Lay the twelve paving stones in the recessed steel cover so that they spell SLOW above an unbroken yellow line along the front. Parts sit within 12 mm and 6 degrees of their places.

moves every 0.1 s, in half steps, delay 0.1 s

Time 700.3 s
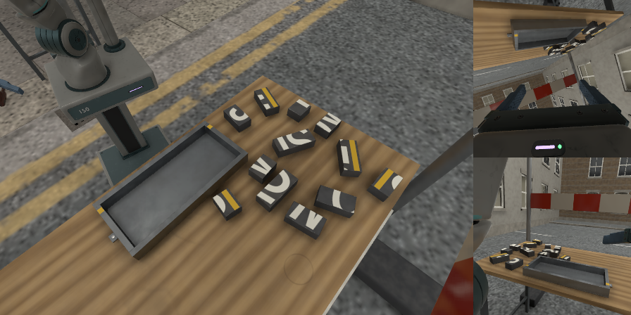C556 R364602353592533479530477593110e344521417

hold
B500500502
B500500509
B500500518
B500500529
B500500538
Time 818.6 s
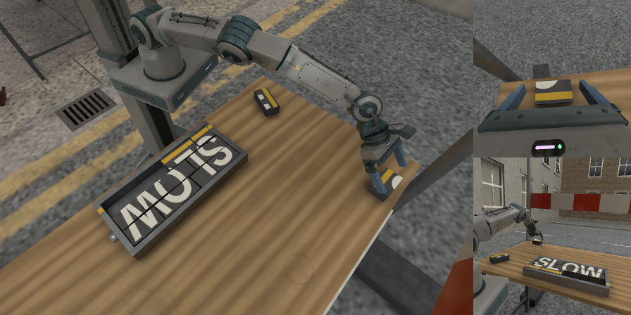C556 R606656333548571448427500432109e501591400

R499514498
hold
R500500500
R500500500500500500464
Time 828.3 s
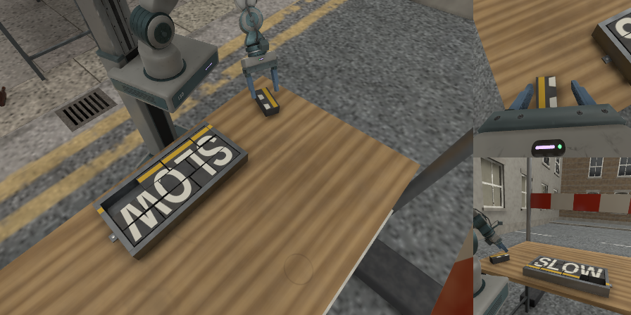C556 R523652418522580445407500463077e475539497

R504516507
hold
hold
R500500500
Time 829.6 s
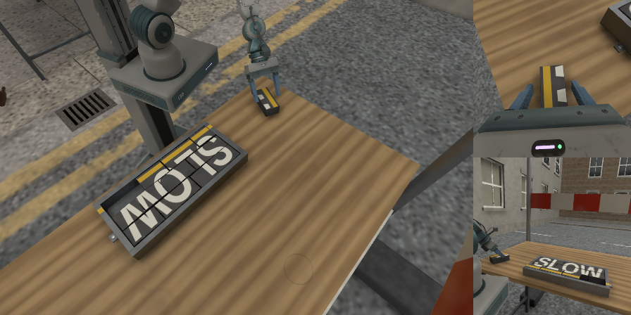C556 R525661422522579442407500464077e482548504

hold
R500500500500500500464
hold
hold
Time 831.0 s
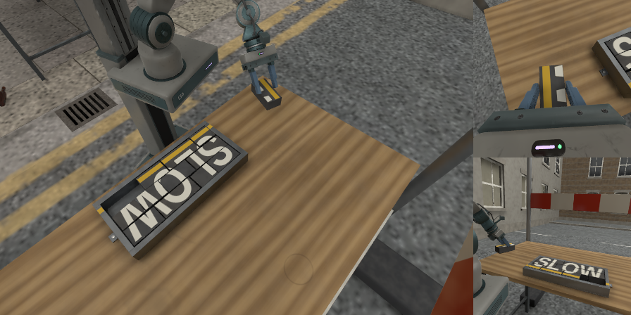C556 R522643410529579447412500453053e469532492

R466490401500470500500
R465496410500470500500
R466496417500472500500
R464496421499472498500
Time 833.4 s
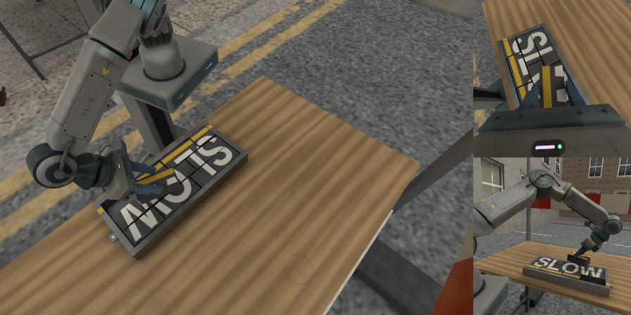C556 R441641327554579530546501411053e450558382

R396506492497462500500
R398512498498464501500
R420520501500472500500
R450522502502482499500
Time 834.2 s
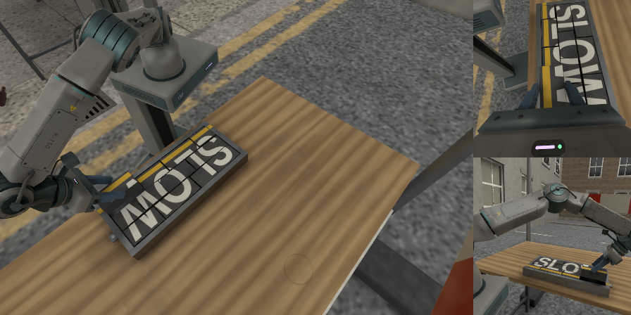C556 R416647326542579545572501430053e434572371

R500496500
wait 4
R500496503
hold
hold
hold
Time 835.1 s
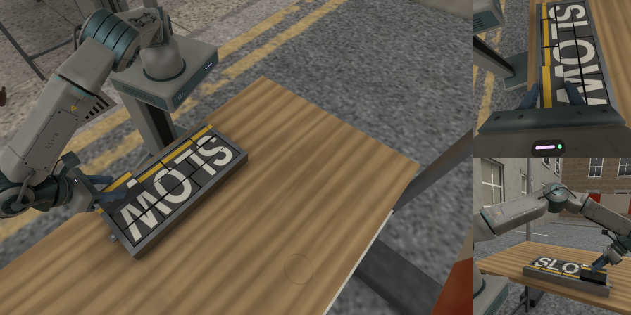C556 R416647327542579545572501430053e434571371

R500508503
R498522504500500503500
R498540504
R498550501
R498542501
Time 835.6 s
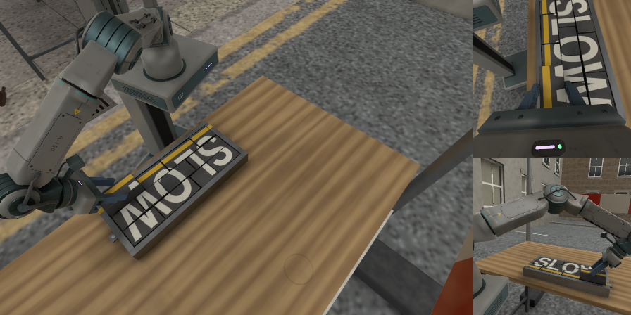C556 R416651327541579545572502430053e435573371

R500524500
hold
R500500500
hold
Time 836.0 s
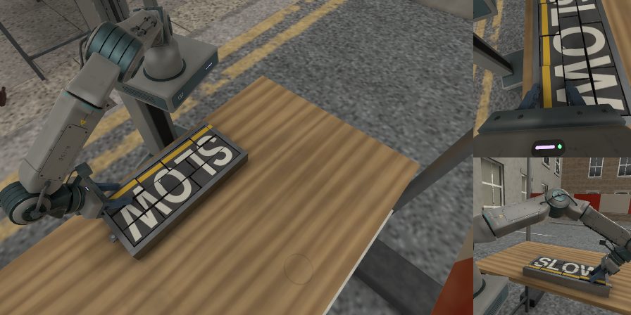C556 R416658327541579545572502430053e435577369

hold
hold
R500498503500500500512
hold
hold
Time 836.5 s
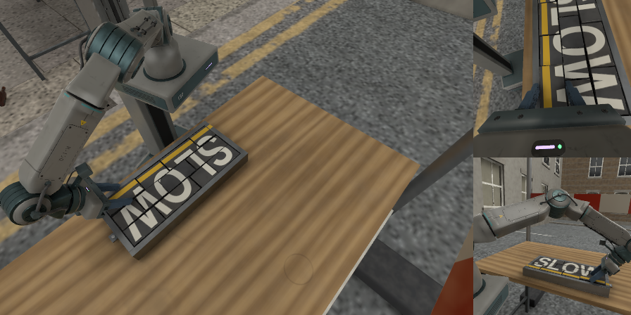C556 R416658327541579545572502430053e435577369

hold
R500490500
R498466501
R492438509500500500515
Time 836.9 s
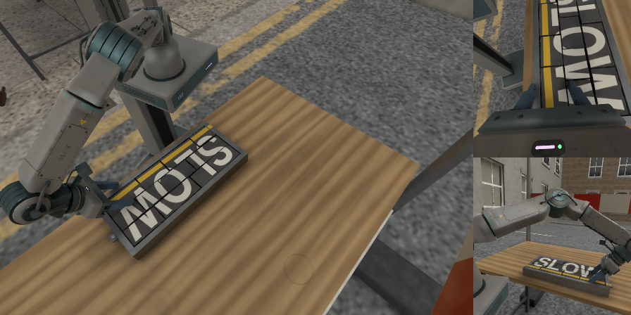C556 R415658327541579545572502430065e435576369

R484412518
R470402530500500500515
R456406544
R451426548500500500515
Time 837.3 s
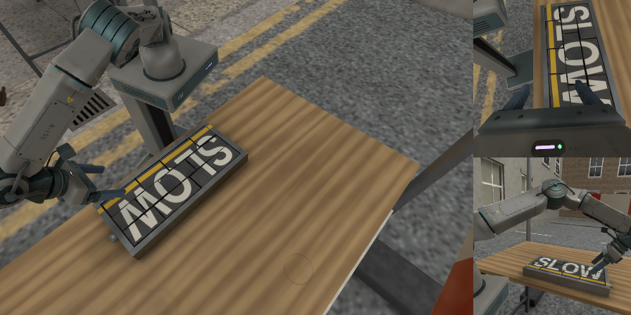C556 R412641331541579545572502430095e434566374

R457450543
R472472528
R486488514
hold
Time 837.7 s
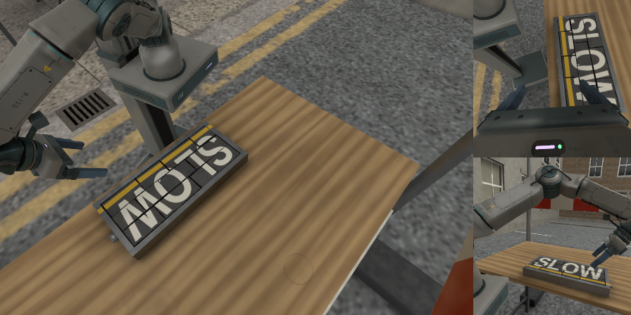C556 R404630339541580544571502430110e432558379

hold
hold
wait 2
R500502497
hold
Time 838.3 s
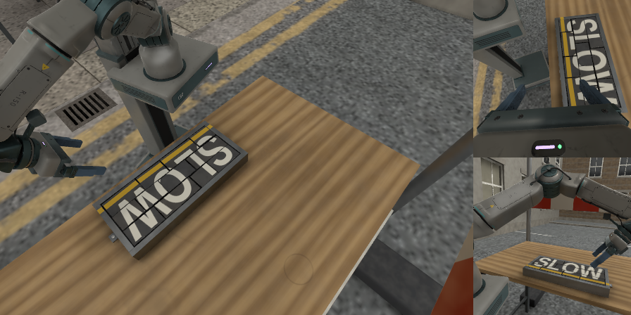C556 R403630340541579545572502430110e432557379

hold
hold
hold
hold
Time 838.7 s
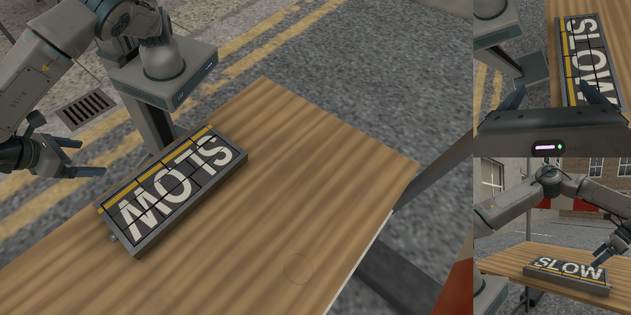C556 R403630339541579545572502430110e432558379

hold
hold
hold
hold
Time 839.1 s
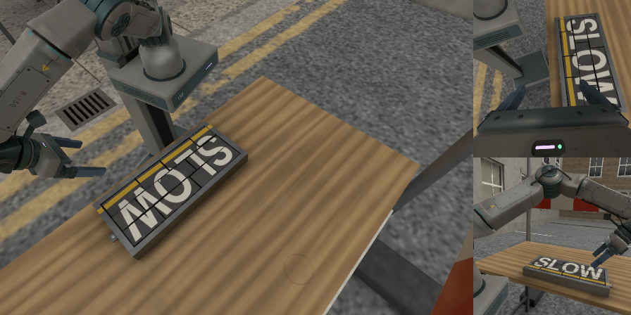C556 R403630339541579545572502430110e432558379

done
